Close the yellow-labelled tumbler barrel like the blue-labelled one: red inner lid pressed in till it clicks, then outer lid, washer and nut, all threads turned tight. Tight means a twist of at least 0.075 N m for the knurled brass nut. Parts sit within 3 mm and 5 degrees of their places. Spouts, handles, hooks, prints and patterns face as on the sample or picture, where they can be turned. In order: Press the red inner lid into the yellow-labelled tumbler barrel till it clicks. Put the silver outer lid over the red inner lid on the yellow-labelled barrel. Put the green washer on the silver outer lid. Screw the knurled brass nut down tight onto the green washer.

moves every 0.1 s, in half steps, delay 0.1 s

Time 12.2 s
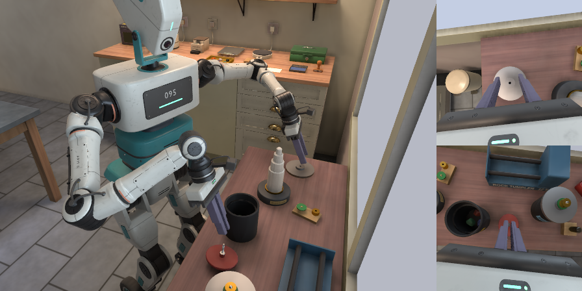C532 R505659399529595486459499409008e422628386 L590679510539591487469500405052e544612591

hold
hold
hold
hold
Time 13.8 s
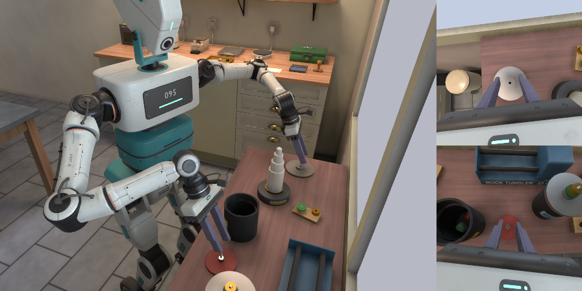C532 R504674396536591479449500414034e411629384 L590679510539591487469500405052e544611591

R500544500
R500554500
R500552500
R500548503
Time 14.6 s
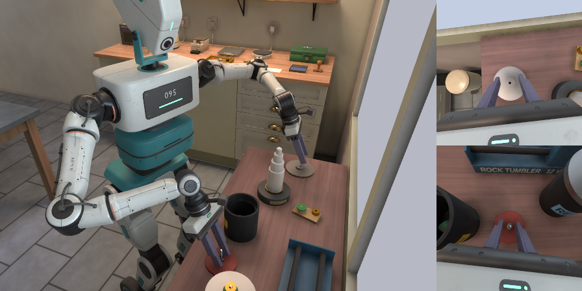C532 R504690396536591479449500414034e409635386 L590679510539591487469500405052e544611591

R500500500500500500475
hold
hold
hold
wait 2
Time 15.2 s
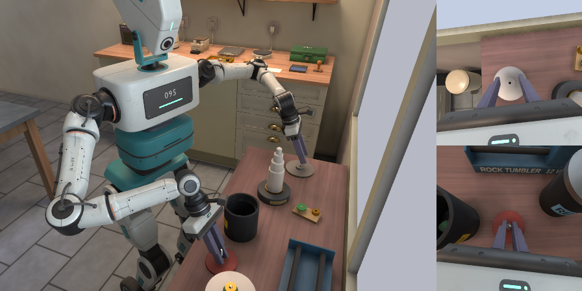C532 R504690396536591479449500414015e409635386 L590679510539591487469500405052e544611591

hold
R500500500500500500494
R500500500500500500504
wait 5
R500472500500498500500
R500444500500496503500
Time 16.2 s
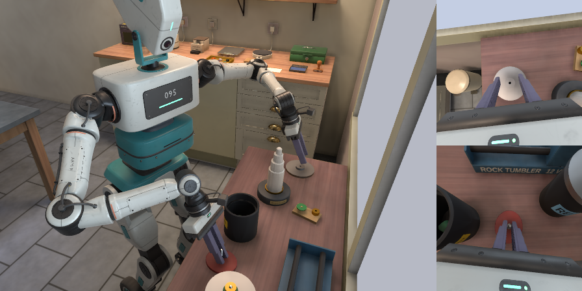C532 R504690396536591479449500414013e409635386 L590679510539591487469500405052e544611591

R501418506502494504500
R504404512503492507500
R506398516503490510500
R507398522504488512500
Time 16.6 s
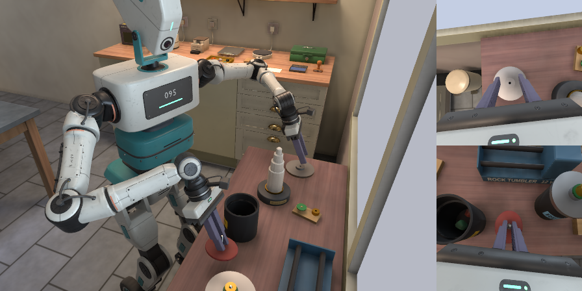C532 R504673397534592482453500412013e413628384 L590679510539591487469500405052e544612591

R510402531505484513500e557444496
R516412543505484513500e558424497
R526440564505484513500e563422505
R533472585505484513500e571434518
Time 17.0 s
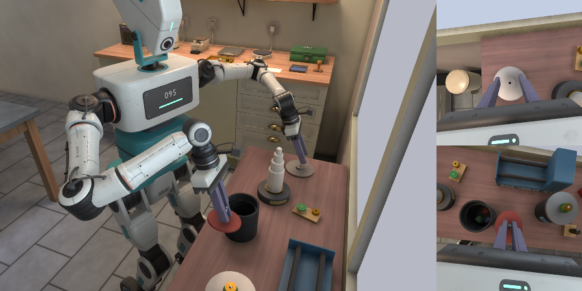C532 R507652404526596489463499407013e425615382 L590679510539591487469500405052e544612591

R537502590505484513500e571460528
R535520586505486511500e565488533
R526530564504490505500e548508529
R516532540503496502500e526516518
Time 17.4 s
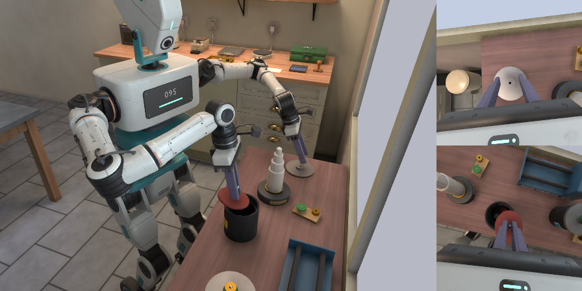C532 R515651423517598495475499403013e441605388 L590679510539591487469500405052e544611591

R509518519502498501500e511508508
hold
R500500500
hold
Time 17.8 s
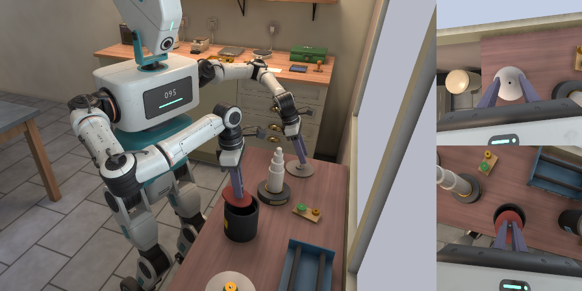C532 R517655428516599496477500403013e445607391 L590679510539591487469500405052e544612591

hold
R512510496
R522520493
R519522494
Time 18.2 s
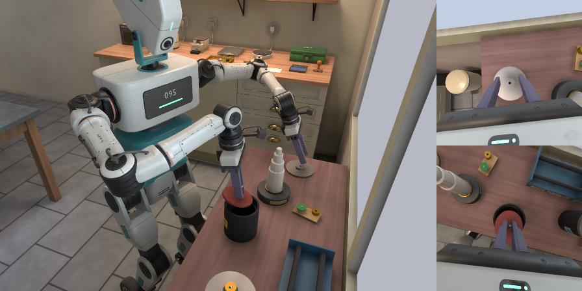C532 R518656428516599496477500403013e446607391 L590679510539591487469500405052e544611591

R511520498
R506520499
R504518498500500497500
R501514498499500492500
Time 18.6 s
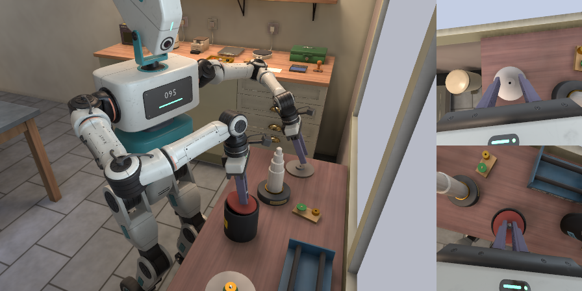C532 R521661427516599496477500403014e447609392 L590679510539591487469500405052e544611591

R500512500498500486500
R500512500497500480500
R498512499495500477500
R498512499495500477500
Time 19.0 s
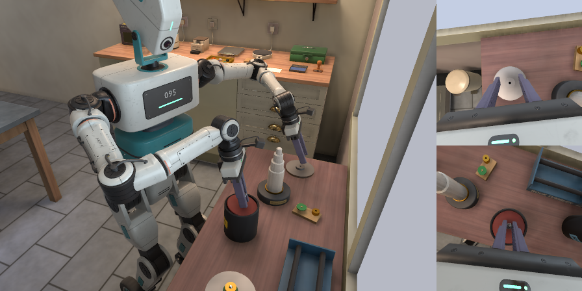C532 R521664427526596494477500403015e442612390 L590679510539591487469500405052e544611591

R498510499496500478500
R500504500498500486500
R500502500
hold
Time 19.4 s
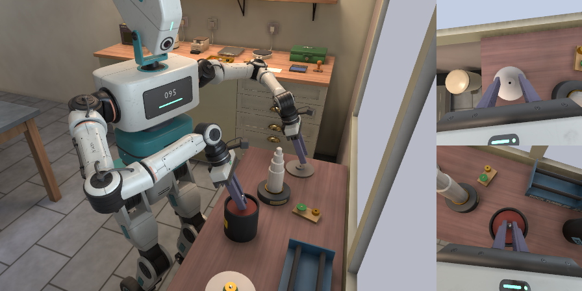C532 R520666427541591491477500403015e435616387 L590679510539591487469500405052e544611591

hold
hold
R500504500
R500508500
R501512498
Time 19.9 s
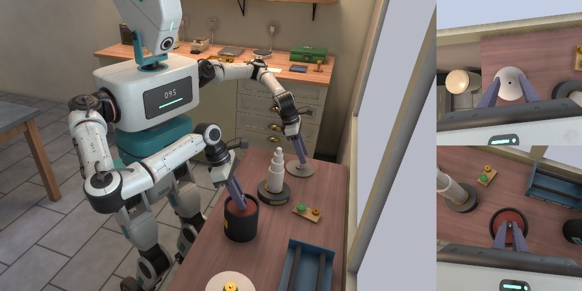C532 R520666427540591491477500403015e435616387 L590679510539591487469500405052e544611591

R501514498
R501518498
R501522498
R500528500
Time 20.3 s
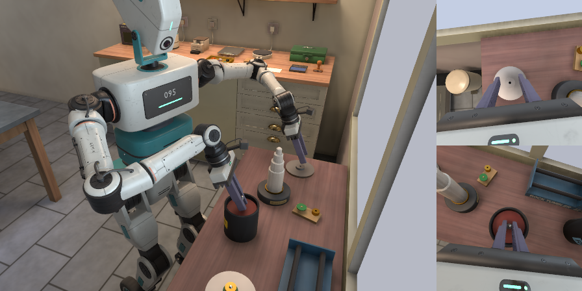C532 R520667427541591491477500403015e435617387 L590679510539591487469500405052e544611591

R503530500
R501536498
R501540498
R501546498
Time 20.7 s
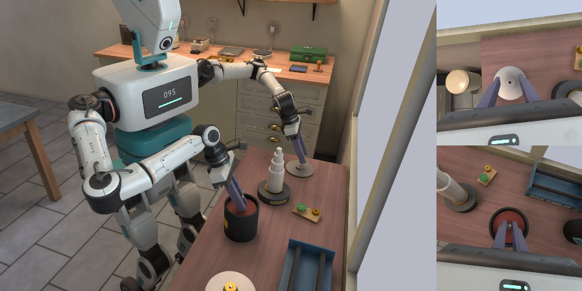C532 R520667427542590490478500403015e435617387 L589678510539591487469500405052e544611591

R501550498
R504504498500500503500 L504504498
hold
hold
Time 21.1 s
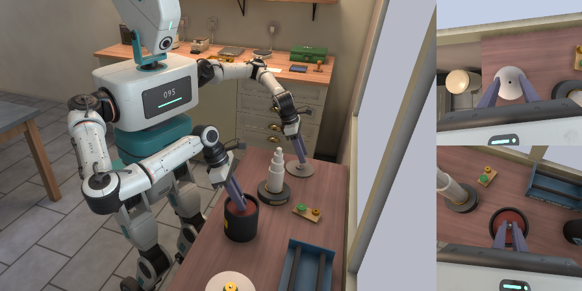C532 R520667427542590490478500403015e434617387 L590679510539591487469500405052e544612591

hold
hold
R503504500
R500500500500500500500
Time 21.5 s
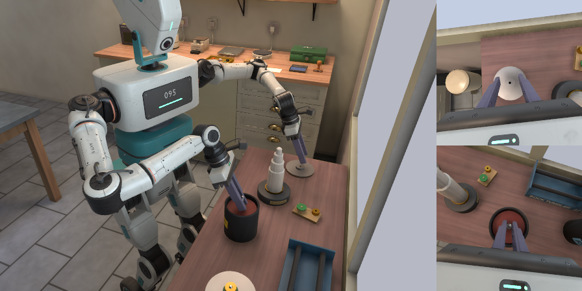C532 R520667427542590490478500403015e435617387 L590679510539591487469500405052e544612591

hold
hold
R503500500
R500500500500500500500
hold
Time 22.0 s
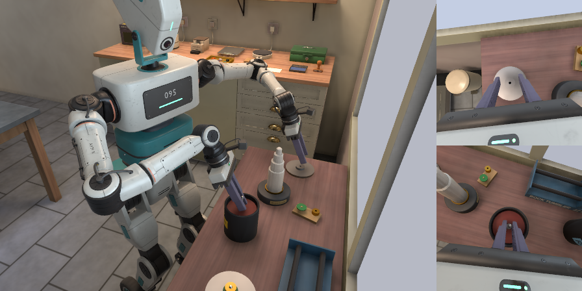C532 R520667427542590490478500403015e434617387 L590679510539591487469500405052e544611591

hold
hold
R500500500500500500513
hold
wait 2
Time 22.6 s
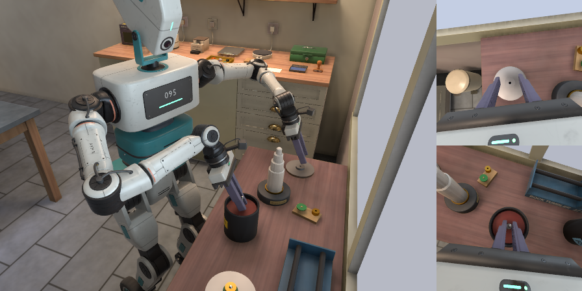C532 R520667427542590490478500403023e434617386 L590679510539591487469500405052e544611591

hold
hold
R502476501503496500509 L496524502
R503448500503492495524 L495546504
R501426496502488490500 L496548502
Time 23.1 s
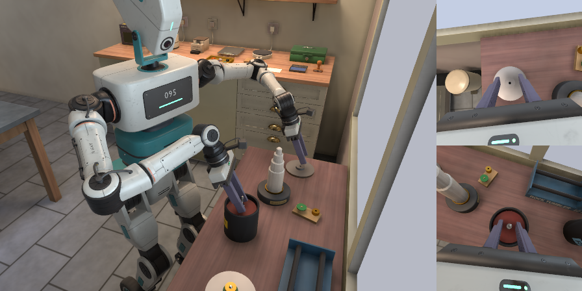C532 R521665427543590491479501402037e434616386 L590681510539591487469500405052e544612591

R493418493503484485522 L497540500500500500476
R482442487504480481500 L499524502
R473472483504476476522
R465492480504474476500
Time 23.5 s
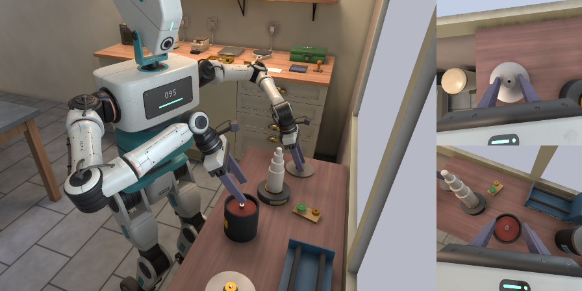C532 R519649426553585499491504400074e425612382 L589690510539591487469500405041e544614591

R463502479504474476515
R467512484504474476500
R474522489504474476506
R480532493504474476500 L500498500500500500490
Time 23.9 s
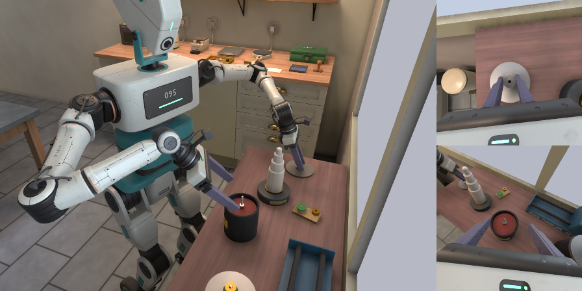C532 R511649421567573513512507401110e400616379 L589690511539591487469500405034e544614591

R485540497503474475507
R490546498503476475500
R493550500504476476505
R492548501503476478500
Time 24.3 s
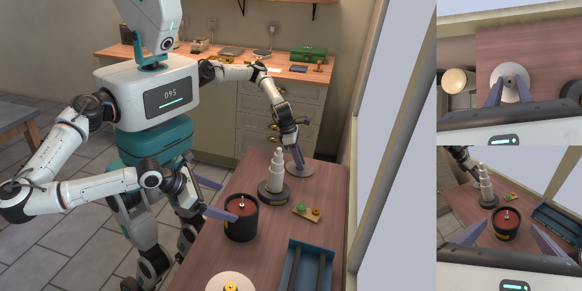C532 R507658421575559529532505405123e384620383 L589689511539591487469500405034e544614591

R493540500502480480500
R496524499501488488500
hold
hold
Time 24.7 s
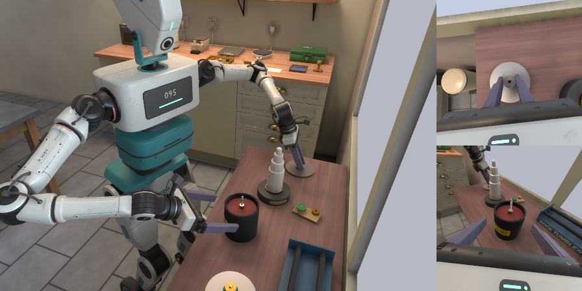C532 R506666420578548541546502411128e379625385 L589689511539591487469500405034e544614591

R500500500500500500500
R500500500
hold
L500494500
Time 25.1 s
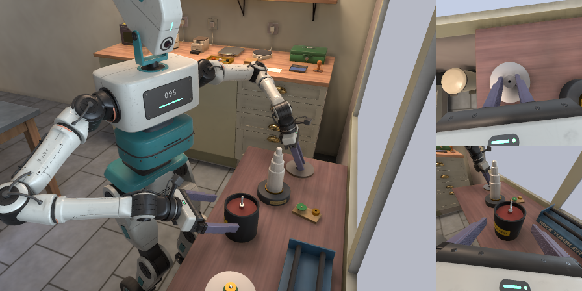C532 R506666420578548541546502411128e379625385 L589689511539591487469500405034e544614591

L500472500500502500500
L499446494500504500500
L497430469500508500500
L493424441500512500500
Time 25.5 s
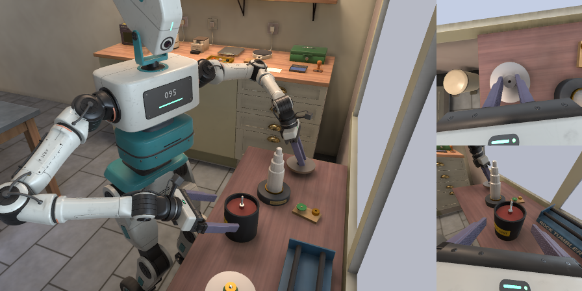C532 R506666421578548541546502411128e379625385 L589681509538591486467500406034e544612592

L489428421500518500500
L491434413500522500500
L490440410500522500500
L488440409500522500500
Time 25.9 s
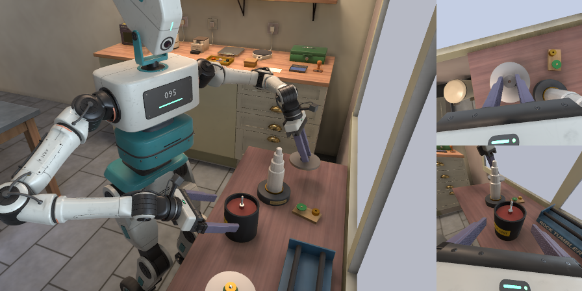C532 R506666421578548541546502411128e379625385 L587666492536591481453500412034e550618580

L488442409498522499500
L486442409498520499500
L480444410498520499500
L471448409500524500500
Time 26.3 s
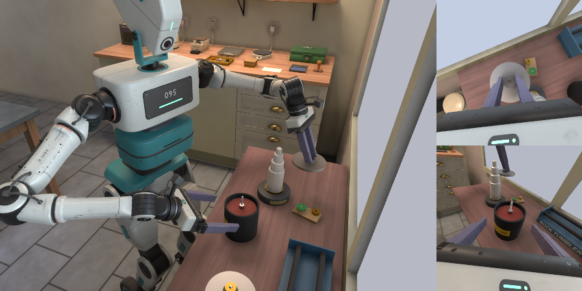C532 R506666420578548541546502411128e379625385 L583653472532591475440500420034e557621560

L460454411500526500500
L451458414498524499500
L438466417498520499500
L427476424498518499500e500472434
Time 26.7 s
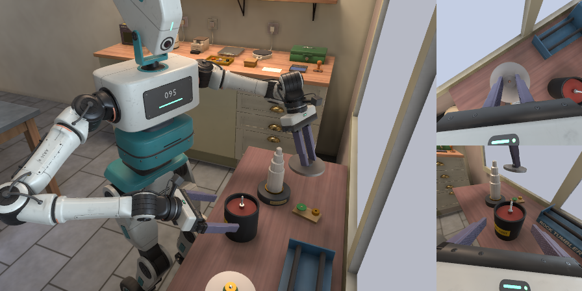C532 R506666420578548541546502411128e379625385 L573643452527591470426500433034e559618541

L417488434500516500500e500468448
L410496444499514502500e494482449
L404504452499514502500e492484453
L401510460499514502500e489488453
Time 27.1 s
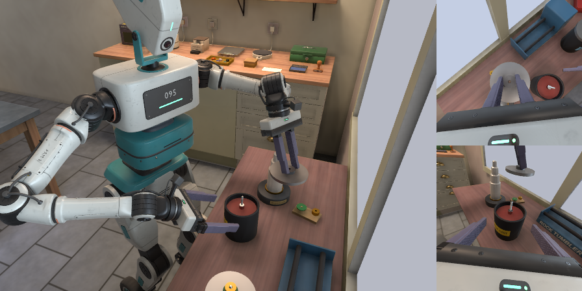C532 R506666420578548541546502411128e379625385 L554641438524591467419500442034e558613527

L399516463499516502500e486500454
L399518463499516502500e481508447
L403520464500514500500
L410526468500512500500
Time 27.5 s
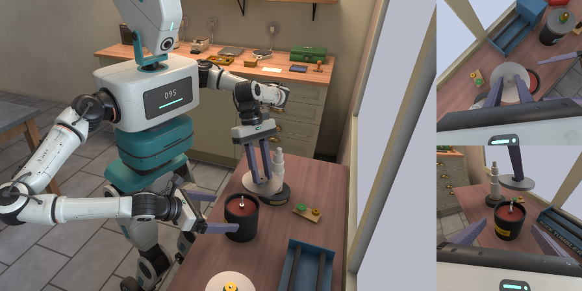C532 R506666421578548541546502411128e379625385 L531645430519591464412500452034e555612516

L437534478500508500500
L468538490499504502500
L490526498499502502500
hold
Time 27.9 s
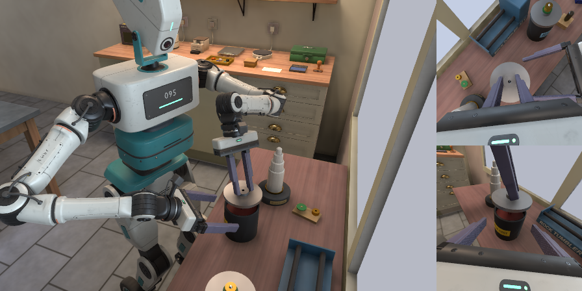C532 R506666420578548541546502411128e379625385 L520652426517591463410500456034e550615508

hold
hold
L501500498500502500500
L502504497500504500500
L504508498500508500500
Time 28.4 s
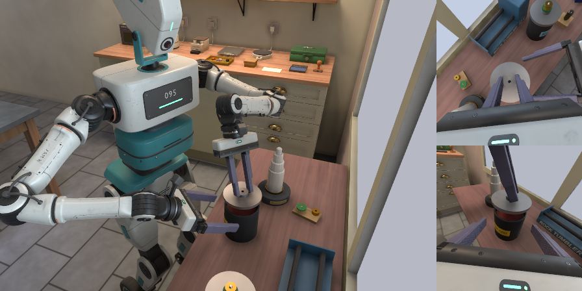C532 R506666420578548541546502411128e379625385 L520653426517591463410499457034e550616508

L501510498500516500500
L498508499500520500500
L497506500500520500500
L499508502500518500500
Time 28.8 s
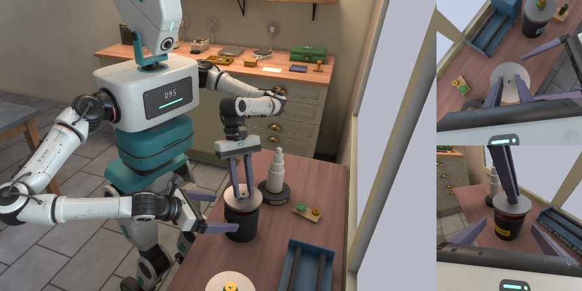C532 R506666420578548541546502411128e379625385 L520654426513591461406500467034e551617510

L500510500500516500500
L500510500500512500500
L501510498
L502512501
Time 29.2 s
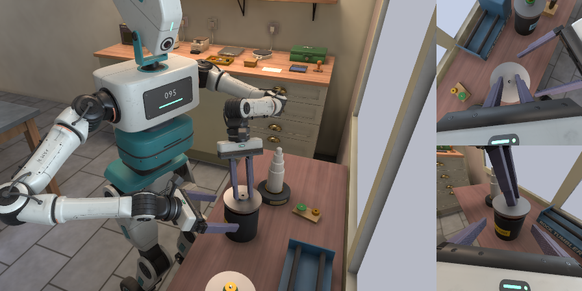C532 R506666420578548541546502411128e379625385 L519656426508591460402499479034e552618513

L502512501
L501510498
L501510498
L502510501
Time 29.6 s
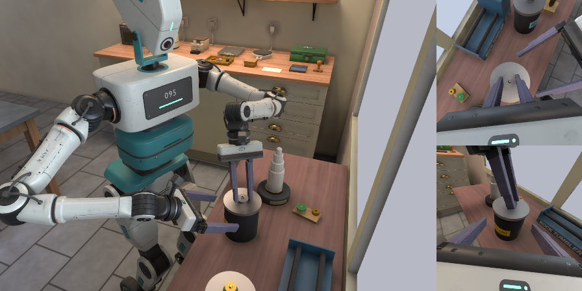C532 R506666420578548541546502411128e379625385 L519659426508591460402499479034e552620514

L502510501
L500510500
L500512500
L500508500
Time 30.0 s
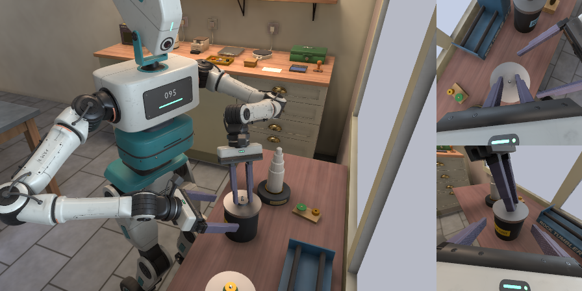C532 R506666421578548541546502411128e379625385 L519661426508591460402499479034e552621514

hold
hold
L501500498500500500514
hold
hold
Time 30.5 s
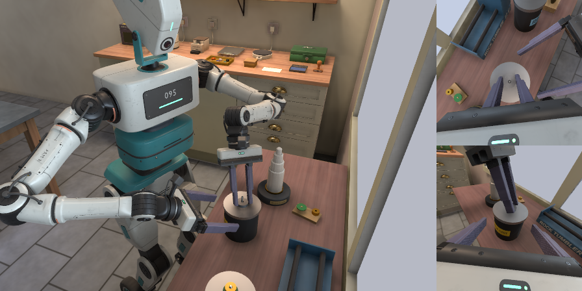C532 R506666421578548541546502411128e379625385 L519663426508591460402499479034e552621514

hold
L499500502
hold
hold
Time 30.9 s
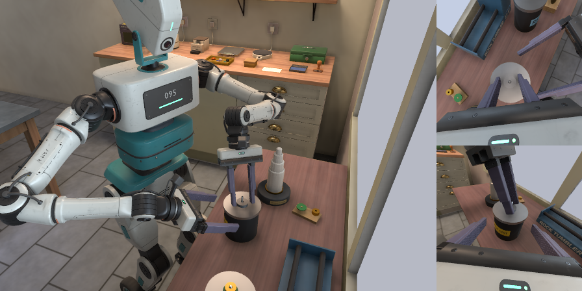C532 R506666420578548541546502411128e379625385 L520662426508591460402499479048e552621514

hold
L500472500500496500500
L506444502500492500500
L523440509502486501500
L546450518503478502500
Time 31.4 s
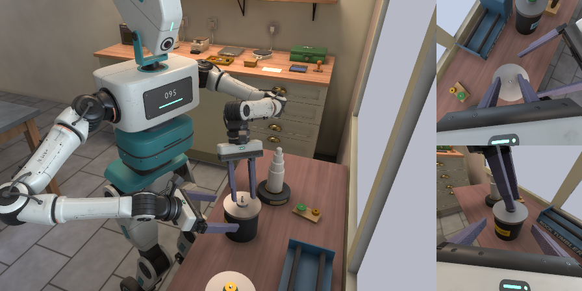C532 R506666420578548541546502411128e379625385 L520656426509591460403499476048e552618513

L565468526503470502500
L576486531503466502500
L586502534505464503500
L592516536505464503500
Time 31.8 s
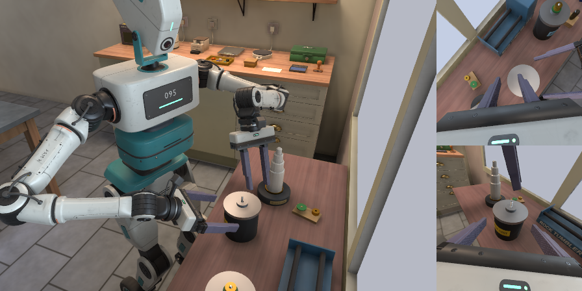C532 R506666420578548541546502411128e379625385 L533649431515592465410498456048e555614517

L587530537503464502500
L577538533503464502500
L571546531504462501500
L568554528504462501500
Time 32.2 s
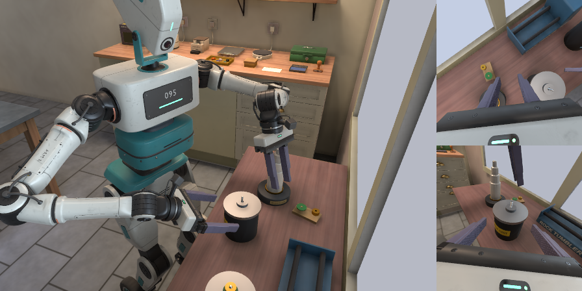C532 R506666421578548541546502411128e379625385 L553655438521594473426497433048e557615525

L564558528503464502500
L559560527503464502500
L554556524503466502500
L545550519503470502500
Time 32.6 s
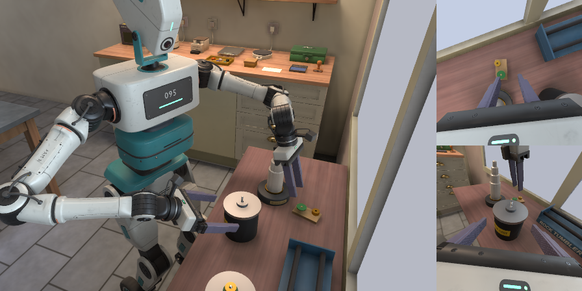C532 R506666421578548541546502411128e379625385 L567667444526595483448499414048e557620529

L533548516502480501500
L523546509501492498500
L514528505501498498500
L503508502500500500500
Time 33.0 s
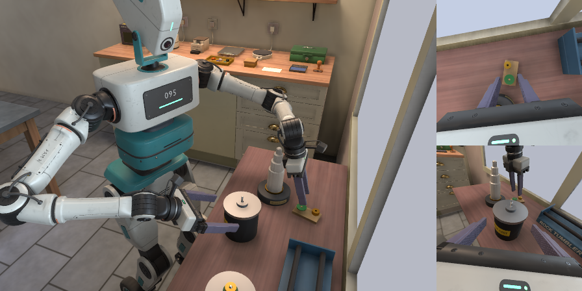C532 R506666420578548541546502411128e379625385 L575678448527596489463500407048e556624530

hold
hold
hold
L500518497
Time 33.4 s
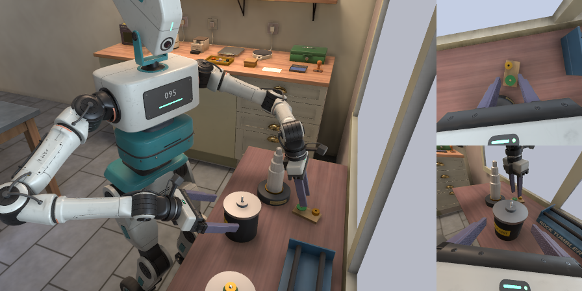C532 R506666420578548541546502411128e379625385 L576679448527596489463500407048e556624530

L500536497
L498538499
L497530500
L499518502
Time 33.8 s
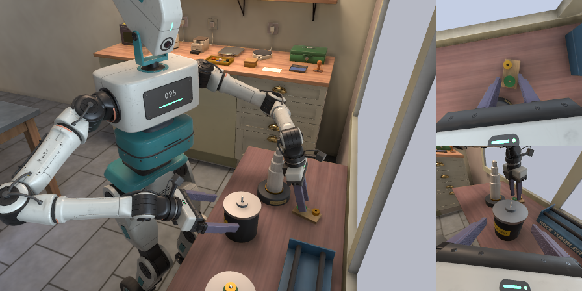C532 R506666420578548541546502411128e379625385 L575686448527596489463500407048e555626530

hold
hold
L500500500500500500482
hold
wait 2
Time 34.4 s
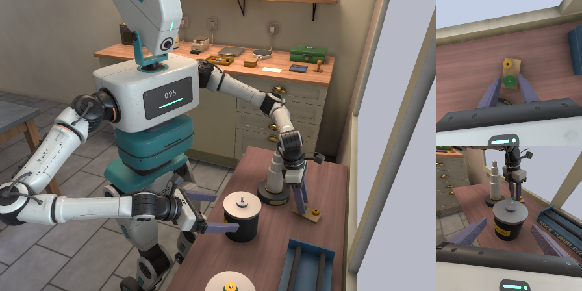C532 R506666420578548541546502411128e379625385 L575688448527596489463500407048e555627530

hold
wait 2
L500498500500500500495
hold
hold
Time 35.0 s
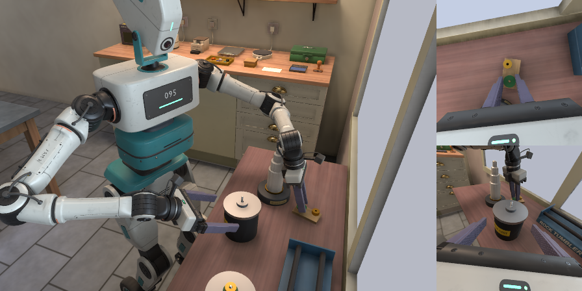C532 R506666420578548541546502411128e379625385 L575688448527596489463500407034e555627530

hold
L501476498500502500500
L497450498500504500500
L477436491500508500500
L455434481500512500500
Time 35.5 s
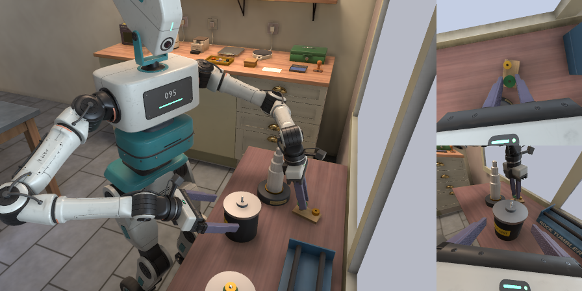C532 R506666420578548541546502411128e379625385 L575682448527596488461500408034e556625530

L438438473500520500500
L429444469502528501500
L423446467502530501500
L418448467500528500500
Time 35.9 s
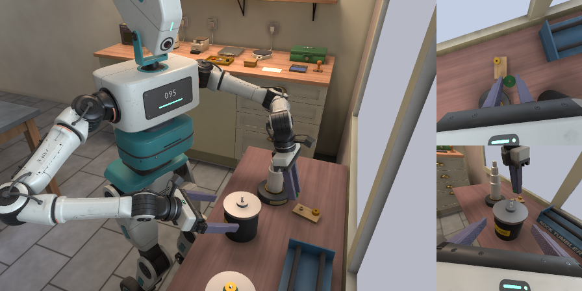C532 R506666420578548541546502411128e379625385 L562668443525596485448500415034e556620526

L418450467500526500500
L419452465500526500500e494458457
L419454465500528503500e493456458
L418458467500530503500e490456459
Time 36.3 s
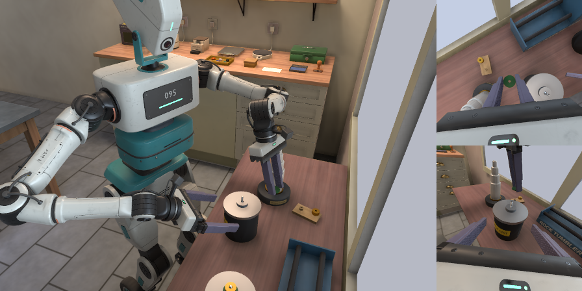C532 R506666420578548541546502411128e379625385 L544657435522595480431501428034e554614516

L417470466500526500500e485460455
L418482467500518500500e479478453
L437500475499514502500e481496465
L460516484499512502500
